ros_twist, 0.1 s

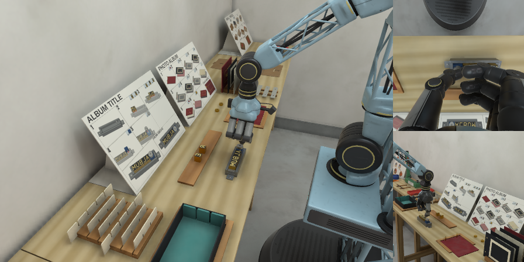R 443 75 85, 0 0 -100, -5 100 0, 0, tips 0 0 176, 30 14 133, 0 15 132, -30 14 132. Base. Camera 208 931 681, 38 -75 -54, -90 -44 0

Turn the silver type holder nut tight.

twist: {linear: {x: 0.003, y: -0.017, z: 0.000}, angular: {x: 0.00, y: -0.01, z: 1.49}}
gripper: {position: 0.000}
thumb: {thumb_x: 0.000, thumb_y: 0.000, thumb_z: 0.000}
index: {index_x: 0.000, index_y: 0.000, index_z: 0.000}
middle: {middle_x: 0.000, middle_y: 0.000, middle_z: 0.000}
ring: {ring_x: 0.000, ring_y: 0.000, ring_z: 0.000}
cmd_vel: {linear: {x: 0.000, y: 0.000}, angular: {z: 0.00}}
